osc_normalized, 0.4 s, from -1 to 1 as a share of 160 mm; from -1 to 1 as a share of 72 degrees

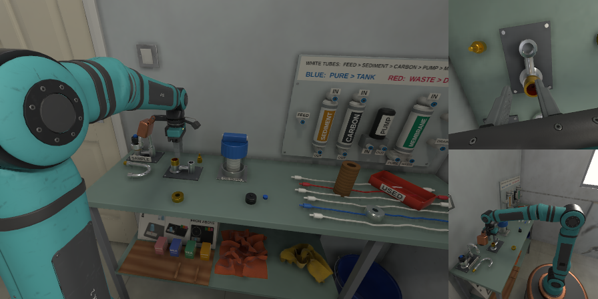R 652 -86 90, 0 0 -100, -100 9 0, 38. Camera -101 -229 501, 88 -6 -47, -5 -100 3

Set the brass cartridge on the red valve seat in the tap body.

[0.314, -0.382, -0.069, 0.000, 0.000, 0.000, 0.32]
